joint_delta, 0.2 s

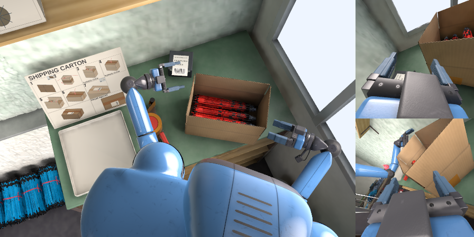R joints 8 16 96 84 -104 -37, 508 -60 206, -5 98 -18, 84 -5 -54, 94. L joints 48 17 95 81 -95 -101, 544 400 214, 72 -67 -18, -64 -54 -54, 94. Torso joints 616. Base. Camera -58 82 1416, 32 17 -93, 47 -88 0

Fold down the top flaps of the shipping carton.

R468485504482534461500 L474474522490524500500 B500500500
